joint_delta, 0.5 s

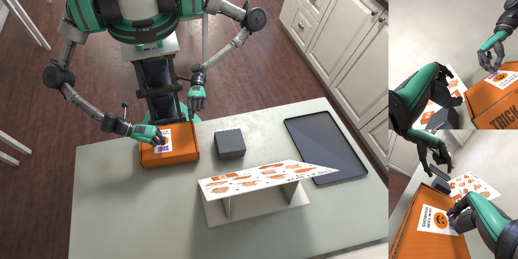R joints 41 41 -54 94 96 -38 -50, 497 -25 111, 16 40 -90, 32 84 43, 0, tips 13 38 121, 25 50 125, 5 50 126, -10 43 57, -22 41 51. L joints 42 67 -87 130 -57 -54 112, 438 121 158, 74 -23 -63, -60 20 -77, 37, tips 15 -11 124, 15 -83 125, 6 -44 74, -10 -40 66, -21 -39 59. Torso joints 317. Base. Camera 961 45 927, -51 8 -86, 21 98 -4

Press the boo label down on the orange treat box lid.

R499499500498501500498500t503522491i497490496m500489493r500500500l501500500 L527631527462404661697501t500500500i500500500m500500499l500500500 B500500500
